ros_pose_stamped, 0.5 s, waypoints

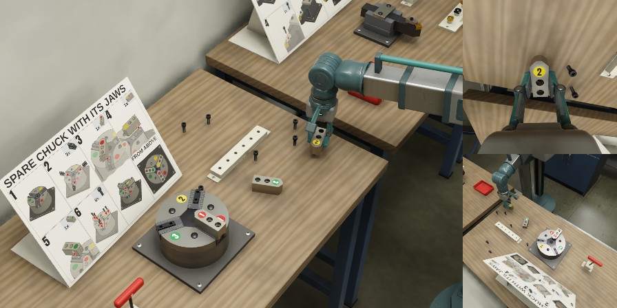R 163 -598 46, 0 0 -100, 30 -96 0, 29. Base. Camera 1376 56 1390, -55 -43 -72, -61 79 -1
pose: {position: {x: 0.1628, y: -0.5981, z: 0.0459}, orientation: {x: 0.989, y: 0.150, z: -0.002, w: 0.001}}
gripper: {position: 0.0287}
base: {forward: 0.0000, left: 0.0000, turn_left: 0.000}

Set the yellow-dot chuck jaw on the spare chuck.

pose: {position: {x: 0.3501, y: -0.6402, z: 0.1063}, orientation: {x: 0.979, y: 0.202, z: 0.000, w: 0.002}}
gripper: {position: 0.0005}
